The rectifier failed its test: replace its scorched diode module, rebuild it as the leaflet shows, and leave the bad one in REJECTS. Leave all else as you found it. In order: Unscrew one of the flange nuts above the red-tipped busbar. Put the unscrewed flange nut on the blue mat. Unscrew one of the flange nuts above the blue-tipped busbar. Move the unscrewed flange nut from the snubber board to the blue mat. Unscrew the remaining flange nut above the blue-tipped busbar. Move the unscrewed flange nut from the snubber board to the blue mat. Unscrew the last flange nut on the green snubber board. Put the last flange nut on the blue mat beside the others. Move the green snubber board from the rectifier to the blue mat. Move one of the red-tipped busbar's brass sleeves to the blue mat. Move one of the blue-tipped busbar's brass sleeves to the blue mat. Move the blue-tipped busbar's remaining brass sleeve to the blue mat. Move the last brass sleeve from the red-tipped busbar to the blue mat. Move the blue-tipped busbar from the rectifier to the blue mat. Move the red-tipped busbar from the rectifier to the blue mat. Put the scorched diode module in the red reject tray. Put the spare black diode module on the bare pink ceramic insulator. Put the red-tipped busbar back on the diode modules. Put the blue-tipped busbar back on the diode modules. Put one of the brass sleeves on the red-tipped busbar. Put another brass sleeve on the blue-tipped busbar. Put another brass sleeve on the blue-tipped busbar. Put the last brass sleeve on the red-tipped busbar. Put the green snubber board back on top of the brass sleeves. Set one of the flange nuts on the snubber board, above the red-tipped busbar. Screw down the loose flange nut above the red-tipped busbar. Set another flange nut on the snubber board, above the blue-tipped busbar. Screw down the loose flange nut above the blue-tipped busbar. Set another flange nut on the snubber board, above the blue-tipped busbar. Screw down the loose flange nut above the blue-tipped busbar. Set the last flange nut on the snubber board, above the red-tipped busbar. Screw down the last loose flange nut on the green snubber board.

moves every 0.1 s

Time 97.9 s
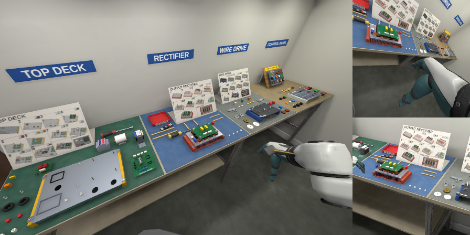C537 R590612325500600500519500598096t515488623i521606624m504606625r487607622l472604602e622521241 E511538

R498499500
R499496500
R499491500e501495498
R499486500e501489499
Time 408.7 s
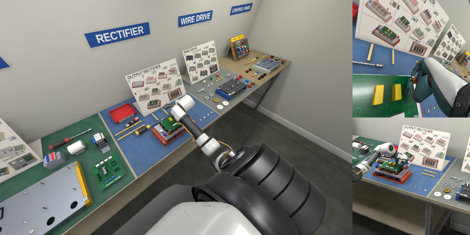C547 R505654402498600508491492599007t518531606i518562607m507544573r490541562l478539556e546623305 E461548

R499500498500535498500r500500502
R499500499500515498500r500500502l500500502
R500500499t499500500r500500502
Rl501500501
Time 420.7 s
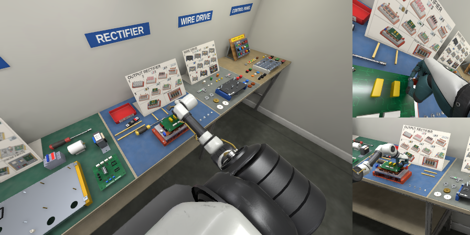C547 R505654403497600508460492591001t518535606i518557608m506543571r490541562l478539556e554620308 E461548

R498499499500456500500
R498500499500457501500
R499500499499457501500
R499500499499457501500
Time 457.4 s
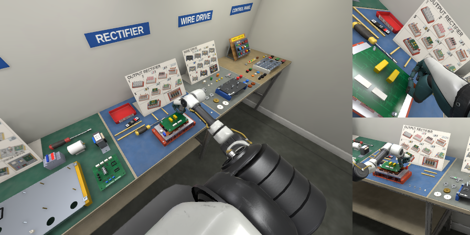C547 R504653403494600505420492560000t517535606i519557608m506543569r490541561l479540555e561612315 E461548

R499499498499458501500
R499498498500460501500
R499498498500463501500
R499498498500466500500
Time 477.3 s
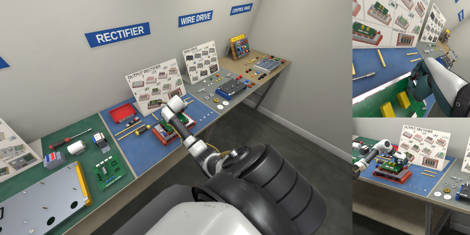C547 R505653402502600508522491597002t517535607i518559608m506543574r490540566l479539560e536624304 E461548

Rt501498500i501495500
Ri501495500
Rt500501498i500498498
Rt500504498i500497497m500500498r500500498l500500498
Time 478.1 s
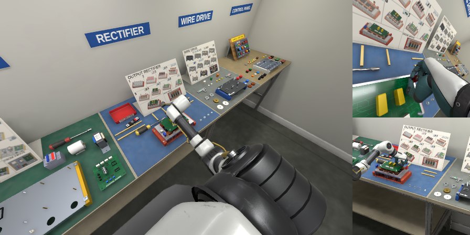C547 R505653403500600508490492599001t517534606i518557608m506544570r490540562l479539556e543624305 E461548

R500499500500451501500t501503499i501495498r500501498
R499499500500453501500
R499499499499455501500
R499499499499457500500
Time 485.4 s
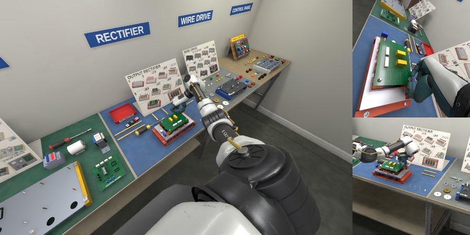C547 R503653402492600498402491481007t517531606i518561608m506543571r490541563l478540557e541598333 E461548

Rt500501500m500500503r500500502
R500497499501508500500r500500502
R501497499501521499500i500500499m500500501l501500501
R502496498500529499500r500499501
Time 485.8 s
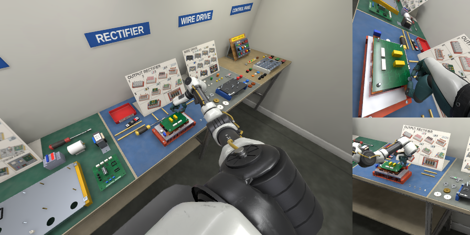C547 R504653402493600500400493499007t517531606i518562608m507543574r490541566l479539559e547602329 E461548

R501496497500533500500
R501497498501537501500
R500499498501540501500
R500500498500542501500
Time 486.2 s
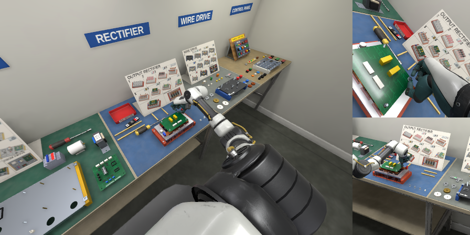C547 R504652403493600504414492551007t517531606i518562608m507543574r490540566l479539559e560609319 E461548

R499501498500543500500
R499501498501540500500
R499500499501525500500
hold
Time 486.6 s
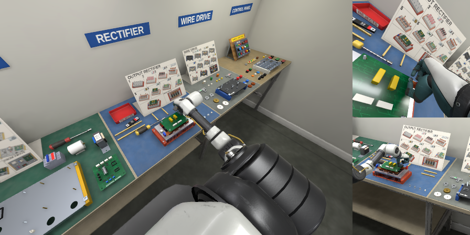C547 R504653403495600507445491583007t517531606i518562608m507543574r490540566l479539559e559617310 E461548

R501499500500502499500
hold
hold
hold
Rt500501500i500499500
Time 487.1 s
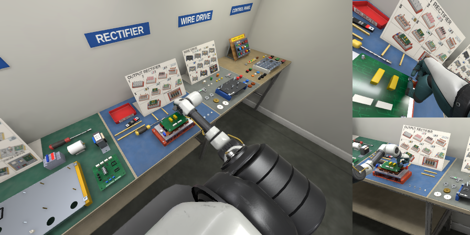C547 R504653403496600507445492583007t517531606i518562608m507543574r490540566l479539559e558617309 E461548

R499499499t500505500i500495500
hold
Ri500495500
Rt500498500i500495500
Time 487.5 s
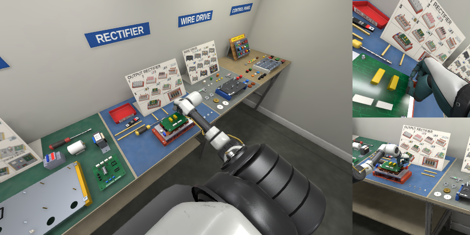C547 R504653403496600507445492583001t517535607i518558608m507543574r490540566l479539559e558617310 E461548

Ri500499499
Rt501503498i501496497m500500499r500500499l500500499
R499499499500489500500m500500497r500500497l500500498
R499499499500473500500t501506498i501495498l500500497
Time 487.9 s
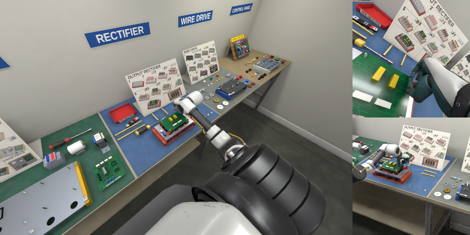C547 R504653403495600507437492577001t518534606i519557607m507543572r490540564l479539558e559616310 E461548

R499499499500462500500i501494497m500500497r500500497
R499499499499458500500t500506498i501493497m500500497l500501498
R498499499499457500500i501492496m500500497r500501498l500501498
R498499499499460501500r500501498
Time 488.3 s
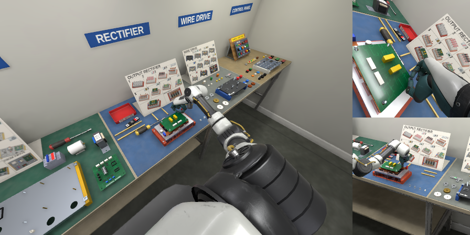C547 R504653403493600502404493528001t517534606i518557608m507543568r490540561l478540555e558608321 E461548

R498499499500463501500t501506497m500501498r500501498
R498499499500465501500
R498499498500469500500
R499499497499481500500
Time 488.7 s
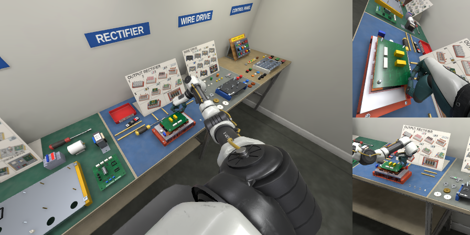C547 R503653403491600499402491483001t518534606i518557608m507544567r490541560l478541554e544600332 E461548

R499498497
hold
hold
Rt500504498i501495497
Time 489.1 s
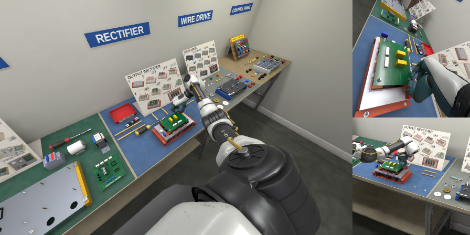C547 R503653402492600498402491480001t518534606i518557608m507544567r490541560l478541554e541598333 E461548

Rt500501499i500498499
Rt500499500i500501500
Rt500496501i499504500
Rt500495501
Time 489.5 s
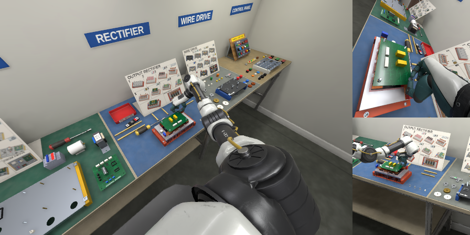C547 R503653402492600498402491480005t518532606i518559608m507544567r490541560l478541554e541598333 E461548

Rt500497500
R500498499501503500500t500501500i500503500m500499503r500500502l500500502
R501497499501514500500i500502500m500499505r500498503
R502497499500526500500m500500506r500498503
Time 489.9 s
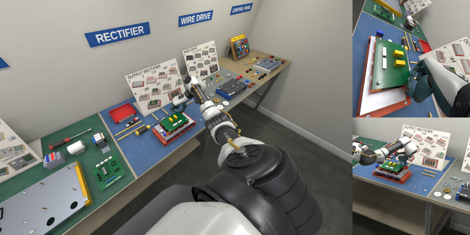C547 R504653402492600499401492493007t518531607i518562608m507543570r490540562l478540556e545600331 E461548

R502496497500531500500r500499503l500500502
R501496498500535500500m500500503
R500497498501539500500
R500498498501541500500r500501502l501499502
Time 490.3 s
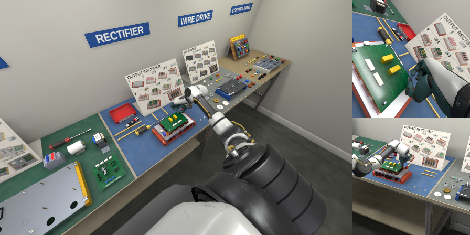C547 R504652403493600504411492545006t518532607i518563608m507543574r490539565l478540558e559608320 E461548

R499498497501542501500
R499499498500542501500
R500499499500543500500
R500500499500545499500
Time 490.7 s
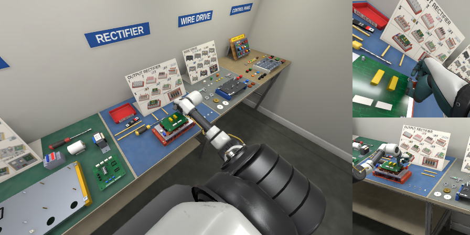C547 R504652403495600507453492588006t518532607i518563608m507543574r490540566l479539559e559617310 E461548

R500501498500547499500
R500501498500551499500
R500501498500549499500
R499500498500531498500
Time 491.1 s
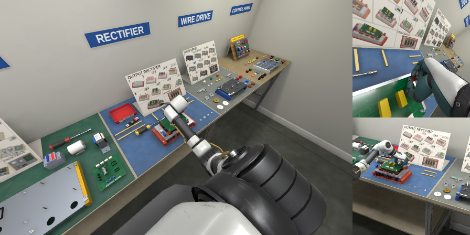C547 R505653402500600509517491598006t518532607i518563608m507543574r490540566l479539559e540624304 E461548

R499500498500512498500
hold
R501499499
hold
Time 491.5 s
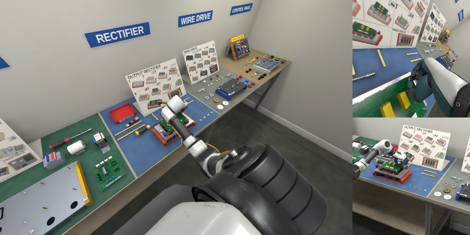C547 R505653402502600508522491597006t518532607i518563608m507543574r490540566l479539559e536624304 E461548

hold
hold
R499499499
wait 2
R500498499t500501500i500499500
Rt500505500i501495500
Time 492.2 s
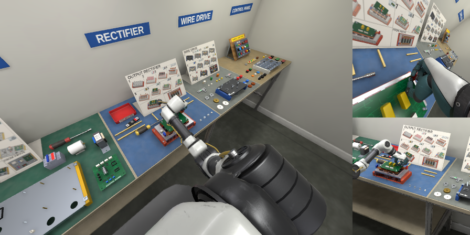C547 R505653402502600508522491597005t518532607i518562608m507543574r490540566l479539559e536624304 E461548

hold
Rt500501500i501495500
Rt500498499i500495500
Rt500498499i500499499
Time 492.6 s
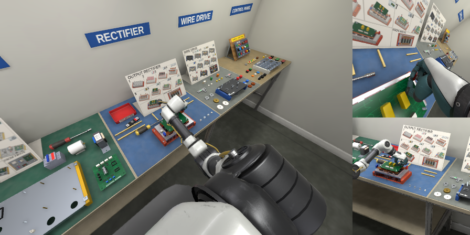C547 R505653402502600508522491597002t518533607i519556609m507543574r490540566l479539559e536624305 E461548

Rt500504497i500496497m500500499r500500499l500500499
R500499499500486500500t501506497m500500497r500500497l500500498
R500498500500465500500t500505498l500500497
R500498500500452500500t500503499m500500497r500500497
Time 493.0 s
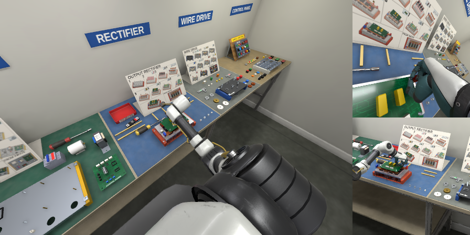C547 R505653403500600508490492599001t518534606i518557608m507543571r490540563l478540557e543624305 E461548

R500498500500451501500r500501498
R499498500500453501500
R498498500500455501500
R498498500500457501500
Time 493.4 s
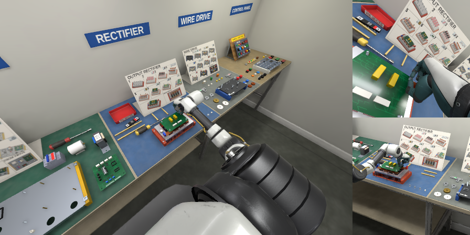C547 R504653403495600506432492572001t518535605i518557608m507543570r490541562l478539556e559615311 E461548

R499498500500457500500
R499498500500457500500
R498498500499458501500
R498498499499461501500
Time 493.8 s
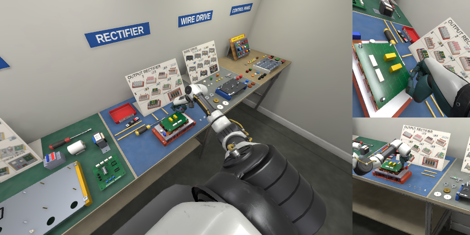C547 R504653403492600502403492521001t518535605i518557608m507543570r490541562l478539556e557607322 E461548

R499498499500464501500
R499498499500467500500
R499498498500475500500
hold
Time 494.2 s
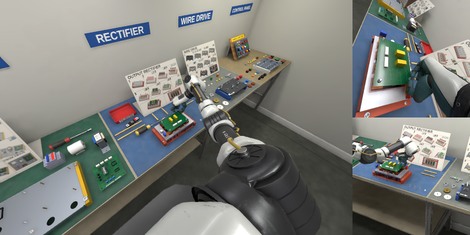C547 R504653402492600499402491481001t518535605i518557608m507543570r490541562l478539556e543599332 E461548

R499498498500496500500
Rt499502500
hold
hold
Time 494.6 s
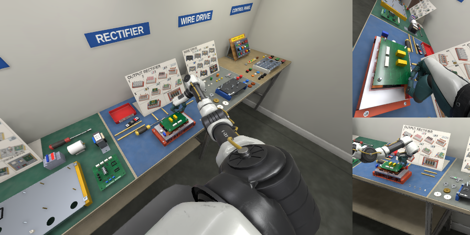C547 R503653402492600498402492480001t518534606i518557608m507543570r490541562l478539556e541598333 E461548

Rt500501500i500498499
R500498499t501500500i500501500
Rt500498500i499503500
Rt500496501i499504500
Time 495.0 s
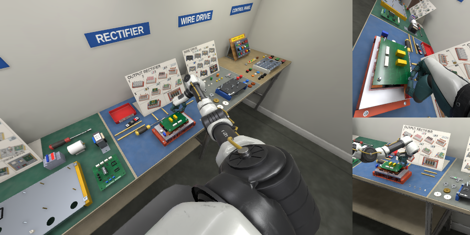C547 R503653403492600498402492480003t518533606i518559608m507543570r490541562l478539556e541598333 E461548

Rt500497500i500503500
Rt500499500i500503500m500500502r500500502l500500501
R500497498500509500500l500500502
R501497498500521500500m499500503r500500502
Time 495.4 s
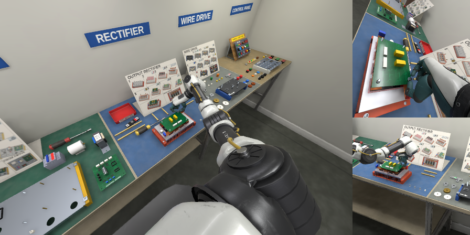C547 R503653403492600499401492489007t518531606i518562608m507543572r490541564l478539558e543599332 E461548

R502497498500529500500r500500502l500500502
R501496497500533500500m500500502
R501497498500537500500l501500501
R500498498501540500500r500499501
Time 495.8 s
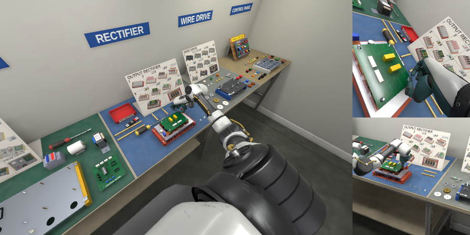C547 R504652403493600503408493537007t518531606i518563608m506543574r490541565l479539559e558607322 E461548

R499498498501542501500
R499498498501542501500
R500498498500543500500
R500499498500545500500
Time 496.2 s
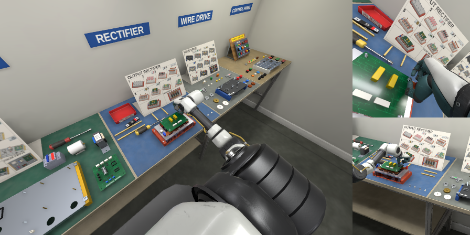C547 R504652403495600507446492584007t518531606i518563608m507543574r490540566l479539559e560615311 E461548

R500500499501546500500
R500501499500548499500
R500502498500552499500
R499501498500541499500
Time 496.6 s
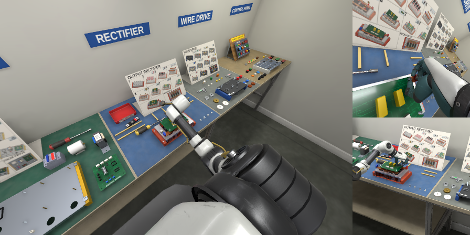C547 R505653402500600509512491599007t518531606i518563608m507543574r490540566l479539559e542624305 E461548

R499500498500520498500
hold
hold
hold
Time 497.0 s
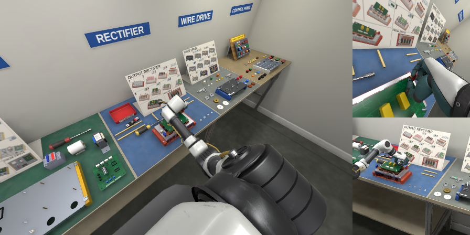C547 R505653402502600509521491597007t518531606i518563608m507543574r490540566l479539559e536624304 E461548

hold
R498499499500483500500
R498499499500466500500
R500498499500459500500
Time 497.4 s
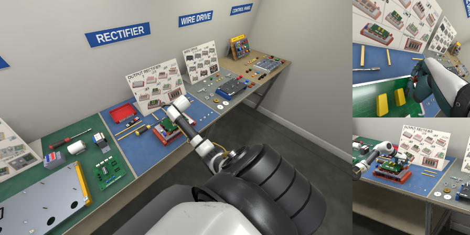C547 R505653403500600509491491599007t518531606i518563608m507543574r490540566l479539559e543624305 E461548

R500498500499458501500
R500498500499457501500
R499497500500459501500
R498497499501474501500
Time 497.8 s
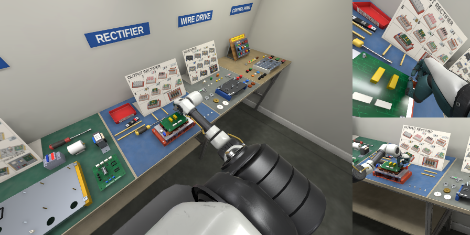C547 R504653403495600507439492579007t518531606i518563608m507543574r490540566l479539559e558617310 E461548

hold
R499498498500498500500
hold
hold
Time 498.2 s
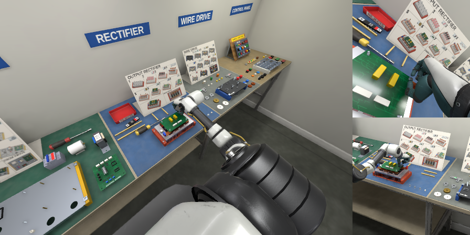C547 R504653403495600507436492576007t518531606i518563608m507543574r490540566l479539559e560615311 E461548

Rt499505500i500495500
hold
Rt500504500i501495500
Rt501497500i501495500
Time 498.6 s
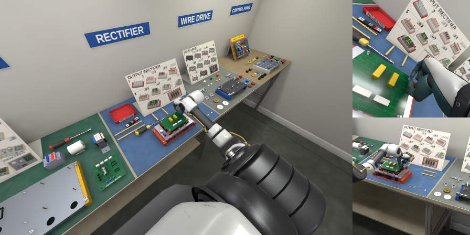C547 R504653403495600507436492576001t517535607i519558608m507543574r490540566l479539559e560615311 E461548

Ri501495500
Rt500502498i500497498m500500499r500500499
R499499499500497500500t500505498i500497497m500500497r500501498l500500498
R499499499500483500500t500507498i500495497r500500497
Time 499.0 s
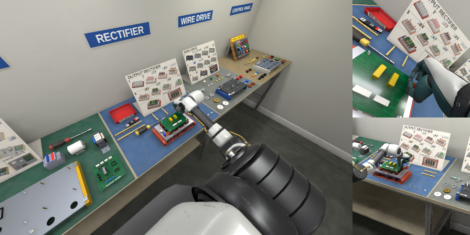C547 R504653403494600506433492573001t518534606i518557608m507543572r490540565l479540558e560615312 E461548

R500499499500468500500i501494497m500500497r500500497l500500497
R499499500499460500500t500506497i501493496m500500497r500500497
R499499500499458500500t501507497i502492496m500500497l500500498
R498499499500465501500
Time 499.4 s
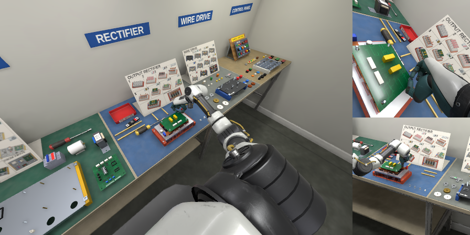C547 R504653403492600502404492527001t518534606i519556608m507543569r491540561l479540556e558608321 E461548

R499498498500481501500t500508496i502491495m500501498r499501498l500501498
R499499498500494500500
R500499498t500506498i500494497m500501498
Rt500504498i500495497m499500500
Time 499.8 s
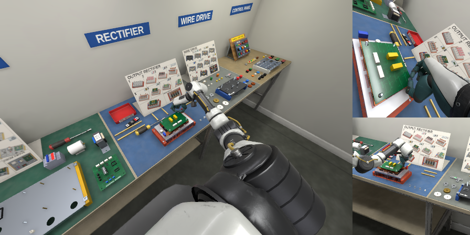C547 R503653403492600501402492517001t518534606i519556608m507545566r490541560l478541554e555605324 E461548

Rt500502499i500497499m500500501
Rt501500500i501500500m500500501
Rt500498500i500502500
Rt500495502i500504500
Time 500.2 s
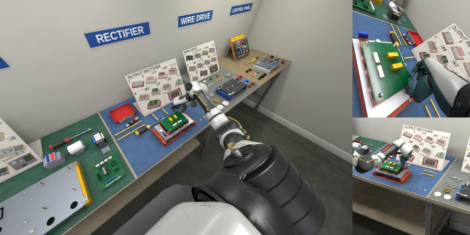C547 R503653403492600501402492517003t518533606i519557609m506544567r490541560l478541554e555605324 E461548

Rt500496500i500504500
Rt500499500i500505500m500500502r500500502l500500501
Rt500501499i499503499m500499504r500499504l500500502
Rm500499505r500499505
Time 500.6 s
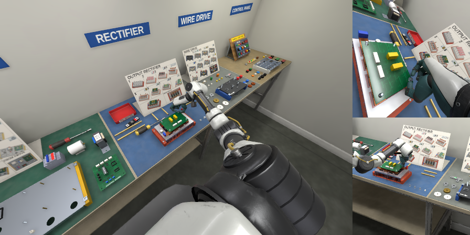C547 R503653403492600501402492517007t518531607i518563608m506544570r490540562l478541555e555606324 E461548

R500497499500508500500l500500502
R501497499500524500500m500500503r500500502
R502496498500536500500l500500502
R501496497501541500500r500500501
